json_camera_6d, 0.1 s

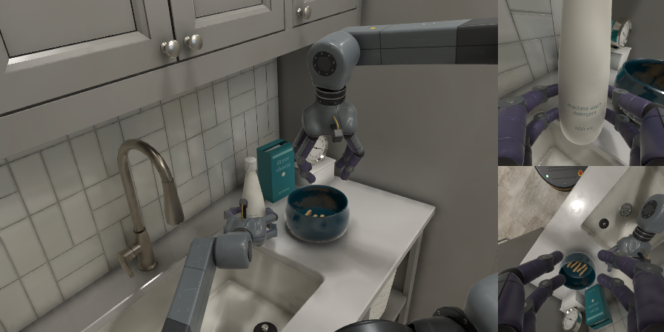R 176 8 895, 7 81 58, -100 8 0, 55, tips 22 -37 176, 22 37 176, -22 37 176, -22 -37 176. L 12 154 1152, 17 -16 97, 99 2 -17, 64, tips 22 43 175, 22 -40 176, -22 -44 176, -22 47 175. Camera 1678, -7 -88 -48
{"right": {"position": [0.176, 0.008, 0.895], "rotation": [0.050, 0.580, -0.813, -0.997, 0.082, -0.003], "gripper": 0.055, "thumb": [0.022, -0.037, 0.176], "index": [0.022, 0.037, 0.176], "middle": [-0.022, 0.037, 0.176], "ring": [-0.022, -0.037, 0.176]}, "left": {"position": [0.012, 0.154, 1.152], "rotation": [-0.007, -0.987, -0.162, 0.986, 0.020, -0.165], "gripper": 0.064, "thumb": [0.022, 0.043, 0.175], "index": [0.022, -0.040, 0.176], "middle": [-0.022, -0.044, 0.176], "ring": [-0.022, 0.047, 0.175]}}

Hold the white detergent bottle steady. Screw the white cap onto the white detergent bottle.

{"right": {"position": [0.176, 0.008, 0.895], "rotation": [0.050, 0.579, -0.814, -0.997, 0.082, -0.003], "gripper": 0.055, "thumb": [0.022, -0.037, 0.176], "index": [0.022, 0.037, 0.176], "middle": [-0.022, 0.037, 0.176], "ring": [-0.022, -0.037, 0.176]}, "left": {"position": [-0.012, 0.128, 1.199], "rotation": [-0.029, -0.987, -0.159, 0.994, -0.011, -0.113], "gripper": 0.050, "thumb": [0.022, 0.029, 0.172], "index": [0.021, -0.014, 0.169], "middle": [-0.024, -0.019, 0.170], "ring": [-0.024, 0.020, 0.170]}}
